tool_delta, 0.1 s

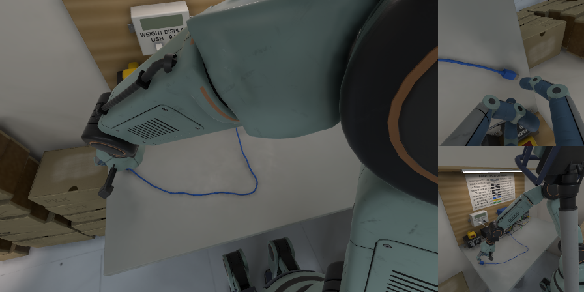R -242 464 274, -37 88 30, -70 -47 54, 36, tips 0 28 103, 21 12 147, -22 12 147. Base. Head -15 56. Camera 1371, 0 83 56, 100 0 0

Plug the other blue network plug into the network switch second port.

R500500500500501500499i501500500m500500500
